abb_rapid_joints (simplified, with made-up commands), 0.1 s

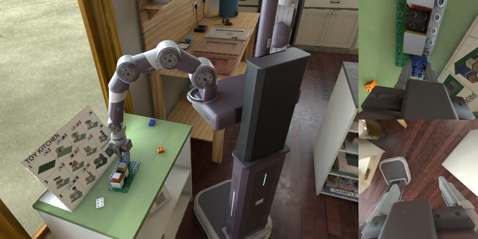R joints 46 13 16 126 0 25 -46, 262 -397 305, 0 0 -100, 0 -100 0, 94. L joints 73 56 36 74 0 14 69, 174 565 56, 0 0 -100, 60 80 0, 30. Torso joints 819. Base. Camera -754 634 945, 74 -30 -60, -41 -91 -5
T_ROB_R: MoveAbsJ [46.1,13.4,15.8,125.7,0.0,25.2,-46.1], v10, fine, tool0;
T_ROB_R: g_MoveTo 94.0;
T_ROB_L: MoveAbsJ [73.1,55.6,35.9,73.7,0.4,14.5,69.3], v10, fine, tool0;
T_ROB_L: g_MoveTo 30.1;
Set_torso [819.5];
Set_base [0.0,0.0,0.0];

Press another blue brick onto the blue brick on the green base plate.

T_ROB_L: MoveAbsJ [73.2,56.1,35.7,73.3,0.8,14.9,68.8], v20, fine, tool0;
T_ROB_L: g_MoveTo 0.0;
Set_base [-0.1,0.1,0.0];
